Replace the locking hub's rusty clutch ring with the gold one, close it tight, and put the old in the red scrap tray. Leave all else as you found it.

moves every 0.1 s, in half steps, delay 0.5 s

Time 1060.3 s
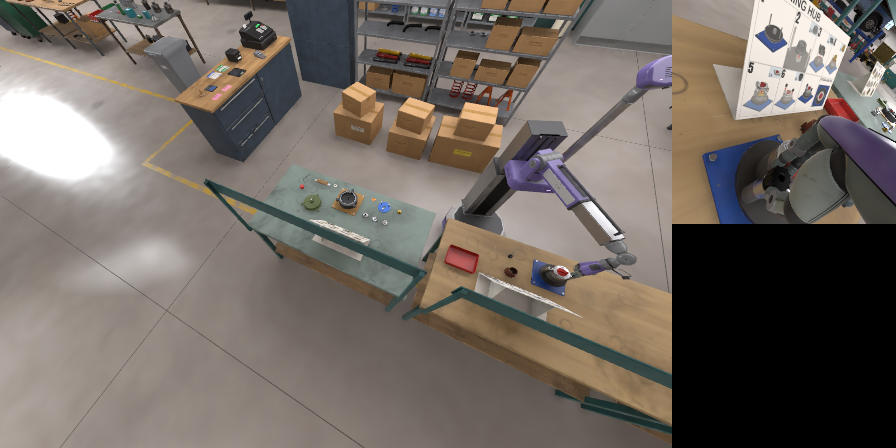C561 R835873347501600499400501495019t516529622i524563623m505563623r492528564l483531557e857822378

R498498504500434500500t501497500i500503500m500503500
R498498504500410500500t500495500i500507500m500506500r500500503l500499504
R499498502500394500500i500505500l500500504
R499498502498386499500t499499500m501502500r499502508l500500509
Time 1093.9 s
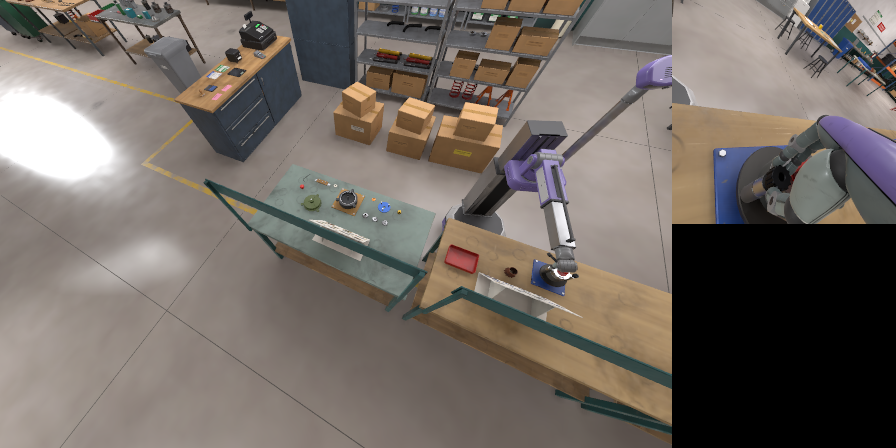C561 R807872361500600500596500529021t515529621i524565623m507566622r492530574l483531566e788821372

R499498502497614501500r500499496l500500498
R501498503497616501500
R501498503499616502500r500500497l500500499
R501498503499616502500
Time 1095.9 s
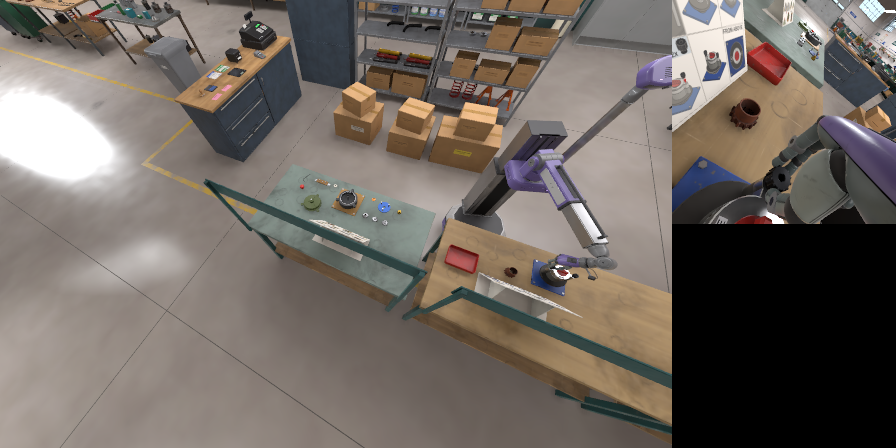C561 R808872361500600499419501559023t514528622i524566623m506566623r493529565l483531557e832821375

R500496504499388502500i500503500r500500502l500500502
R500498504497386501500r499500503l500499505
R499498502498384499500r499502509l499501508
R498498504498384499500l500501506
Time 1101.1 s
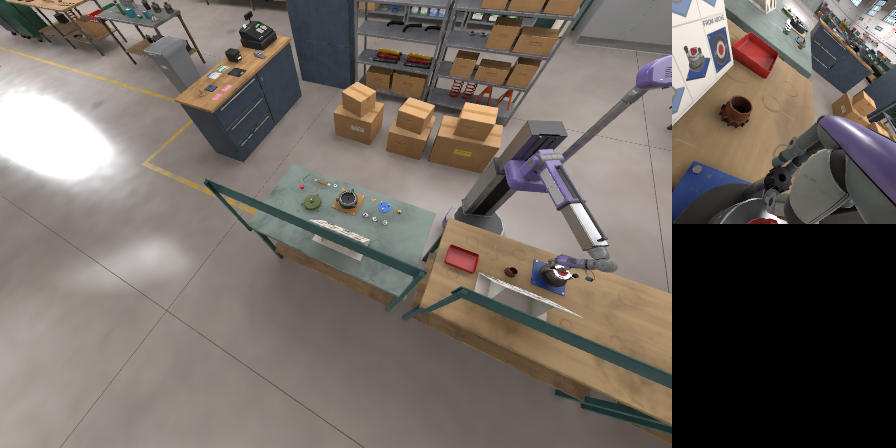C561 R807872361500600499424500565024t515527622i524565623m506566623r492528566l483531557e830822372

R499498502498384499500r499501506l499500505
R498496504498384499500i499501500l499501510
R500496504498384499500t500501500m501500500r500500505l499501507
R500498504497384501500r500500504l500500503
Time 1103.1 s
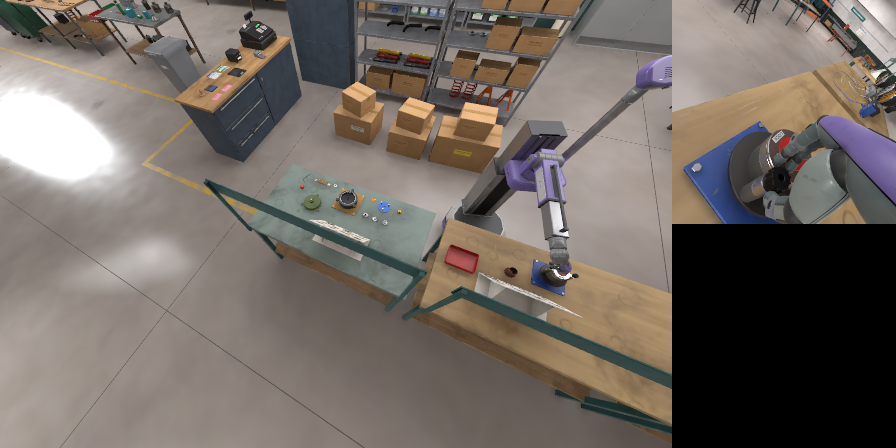C561 R807872361499600499600501492031t515525622i524571623m507570623r491531579l482532570e786821387

R499498502t500514495i499492498m500496498r501499496l501500497
Rt501518494i499490498m499494497l502499496
R499498502500520500500t501516495r500499496
R499498502500556500500i498490498r500499496l501499496
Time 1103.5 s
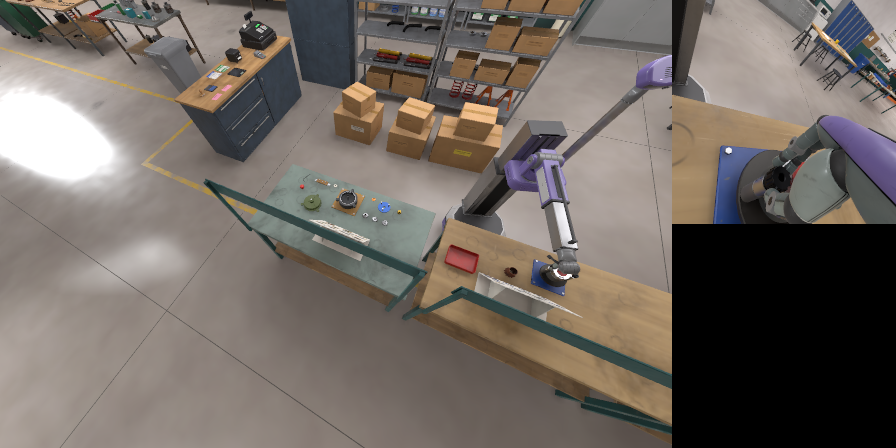C561 R807872361500600499586501552023t515528623i524566623m506566623r491531579l482532570e790821369

R500496504500588500500m500494498r500499496l501499496
R500496504500606500500t502516495i498489498r500499496l501499496
R499498502498614499500t503518494m500493498r500499496l501500496
R499498502498614499500i498489497r500499496
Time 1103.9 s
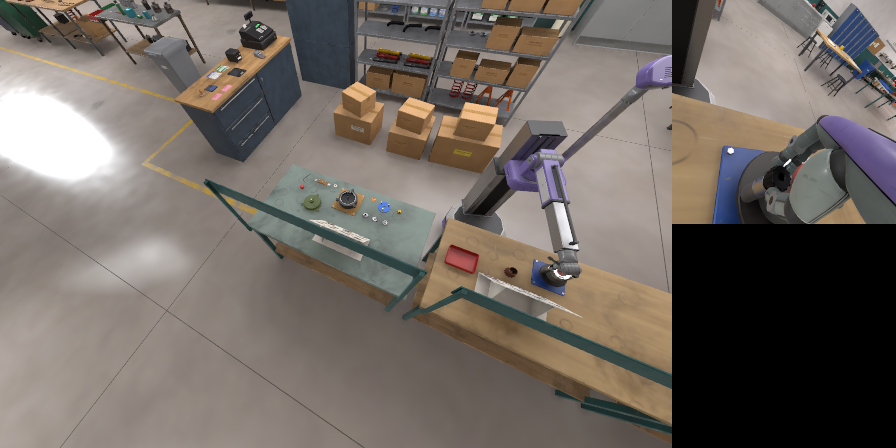C561 R807872361500600500586500552021t515529622i525565623m506565622r492530575l483531567e791822368

R499498502497614501500r500499496l500500497
R499498502497614501500r500499496l500500498
R501498503497616501500
R501498503499616502500r500500497l500501499
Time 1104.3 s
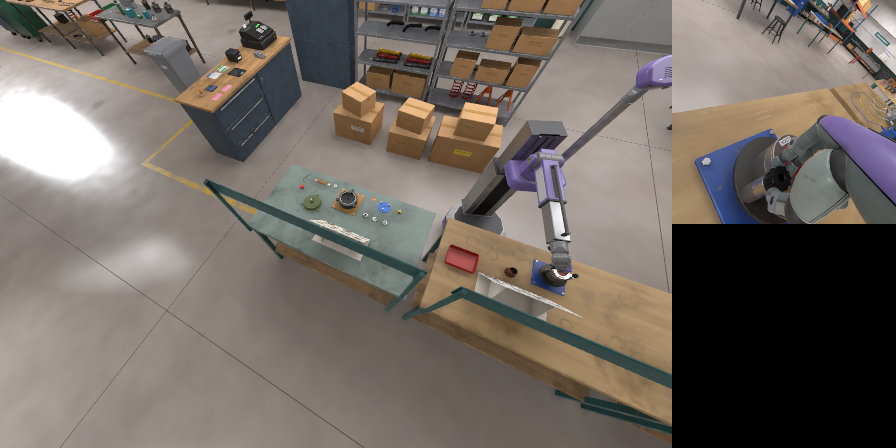C561 R807872361499600501599501490021t514529622i525565623m506565622r492529571l484530562e786822381

R499498502499616502500
R499498502498614504500
R501498503498614504500t504518493m500493497r500501497
R499498502498616504500
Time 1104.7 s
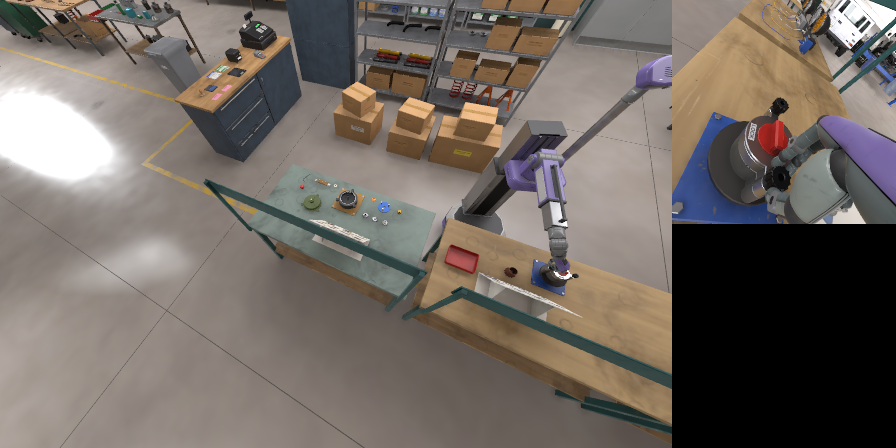C561 R807873361501600501560501420020t514529622i525564623m506565623r492528567l483530558e792822403

R499498502500614504500
R500498500501614503500
R500498500501616503500
R497498501503618504500
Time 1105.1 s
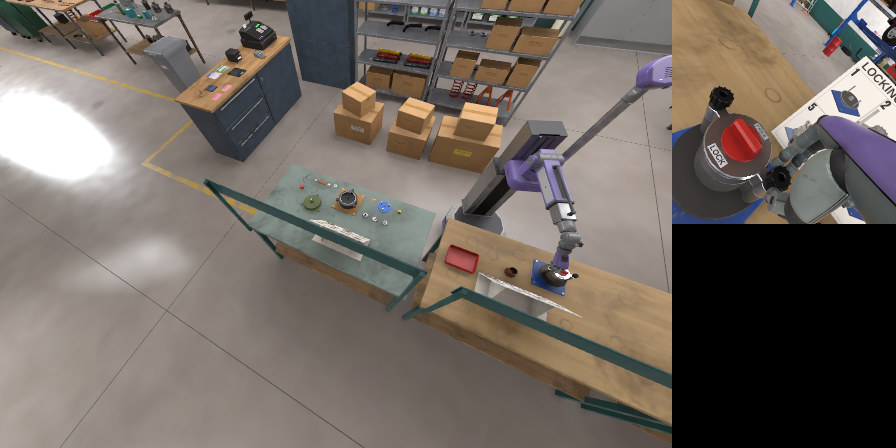C561 R807873361501600501481501402020t514529622i525564623m506565623r492528565l483531557e809821413

R497498501504614502500
R497498501504616502500
R499496502504610502500t502509498i499494499m500497499r500500499
R499496502504604500500t500501500i500501500m500501500r500500501l501500500
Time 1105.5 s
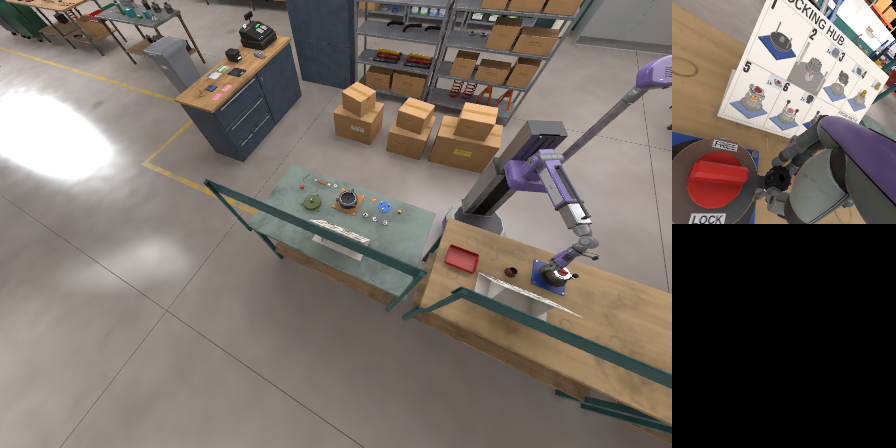C561 R808873361502600499415501448020t515529622i524565623m506565622r492529564l483531556e826822406

R499498502503574499500t500499500r499500500l499500500
Rr500500499l499500500
R498496504503486499500t501499500i500501500m500500499r500500499l500500501
R499496502503444499500t501499500m500501500l501500500
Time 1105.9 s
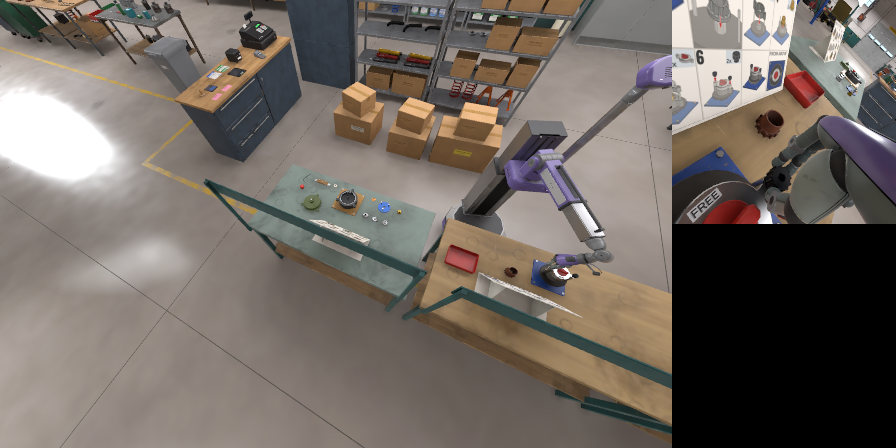C561 R808873361501600498402501518020t515529622i524564623m506565622r492529564l483531556e833822386

R499498502500414500500t501497500i500503500m500503500
R498498504500394500500m500503500
R498498504499386502500t500498500i500503500m500502500r500500502l500500502
R500496504497384501500i499502500r500500503l500500508
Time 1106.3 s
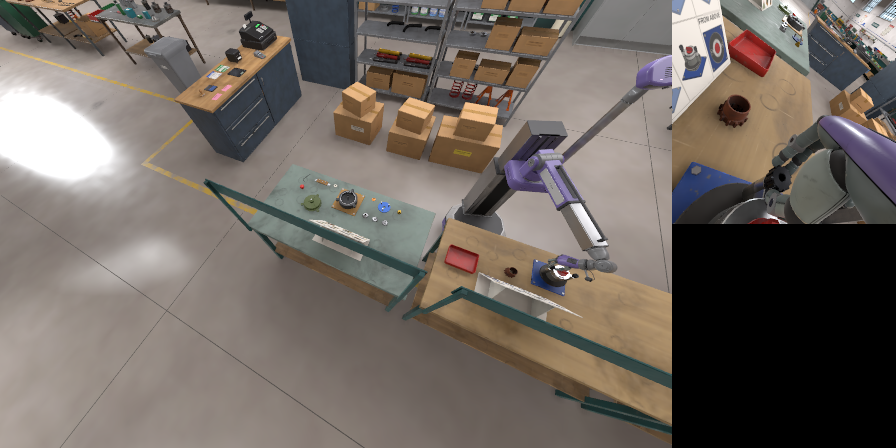C561 R808873361500600499423500564024t514527622i525566623m506567622r492529564l482531556e830822371

R500496504498384499500r499501509l500499508
R498498504498384499500l500500505
R496498503497384501500m500501501l500500505
R498498504496384500500r500501503l500500504
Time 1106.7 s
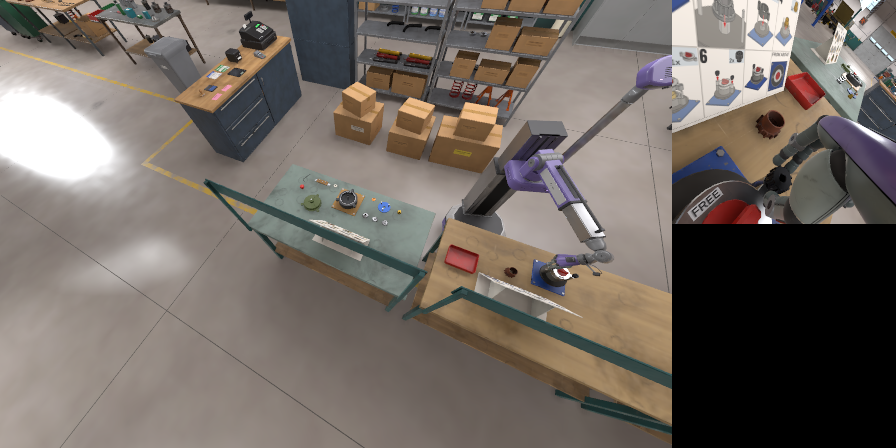C561 R807873361501600501400501506030t515524622i525569623m506570622r492529564l483531556e833822385

R498498504496386498500r500501503l500500504
R496496503498386499500r500501503l500501502
R497496501498384499500r500501503l500501502
R497498501497384496500l500501502
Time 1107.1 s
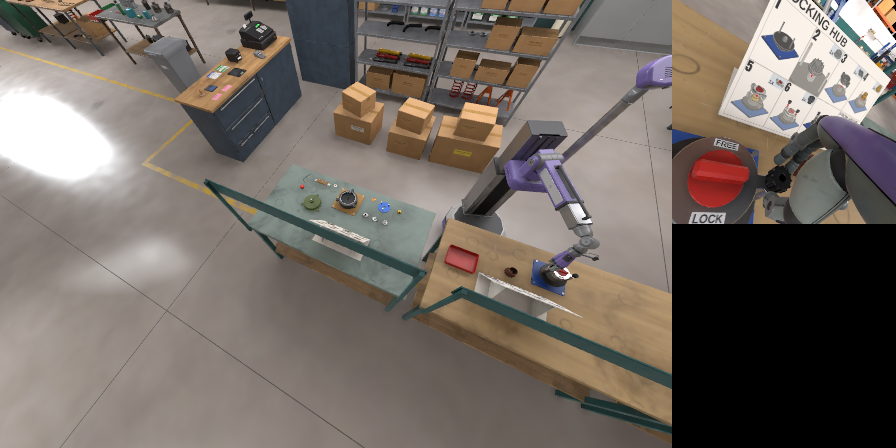C561 R808873361501600502422501438031t515524622i524570623m506570622r492529572l482530564e826822405

R497498501500384496500l500501503
R497498501499384497500
R498496499499384497500
R497496501500382496500
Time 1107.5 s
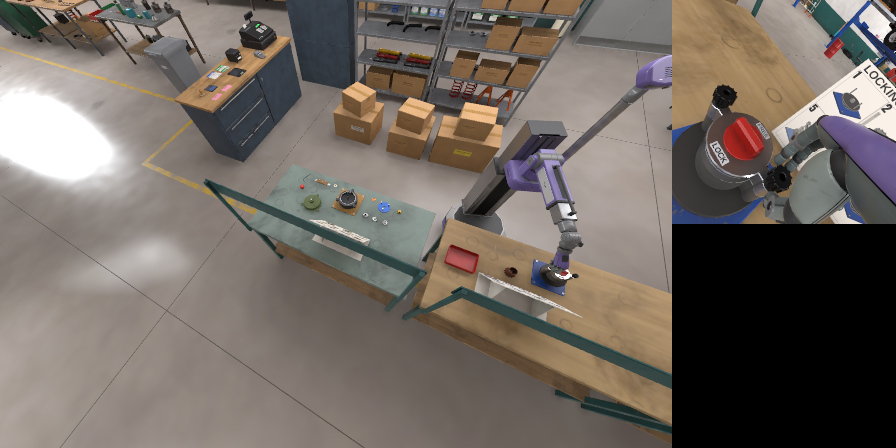C561 R808873361499600501503501400032t515524622i524570623m506571623r492531577l482531568e809822413

R498498499502382496500
R497498501503384499500
R499498502503390499500t500503500i500496500m500496500
R502496501503398499500t500505500i500495500m500494500
